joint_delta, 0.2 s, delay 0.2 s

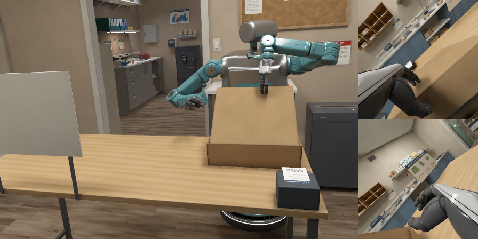R joints 1 55 -18 142 -34 -54 166, 493 -261 203, 83 56 0, 56 -83 0, 30, tips 15 24 124, 21 69 126, 4 69 125. L joints 114 24 -79 112 73 -99 85, 481 49 272, -3 -1 -100, -100 0 3, 61, tips 15 -10 124, 21 -84 125, 4 -87 125. Torso joints 256. Base. Camera 1906 21 536, -93 -25 -27, -24 97 -7

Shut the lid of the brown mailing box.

R500500500500500500500499t500499500i500499500m500499500 L481509476579440499564489t500493500i500506500m500504500
